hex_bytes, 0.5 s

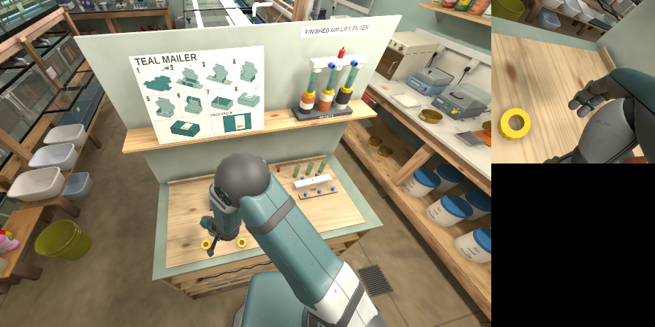R -147 833 321, 2 100 2, -74 0 67, 69, tips 15 5 124, 21 89 126, 4 89 126. Base. Head 14 49. Camera 1808, 0 76 65, 100 0 0

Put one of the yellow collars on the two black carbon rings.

9907E98EC804850797488800800800800800800800800800800800800800800
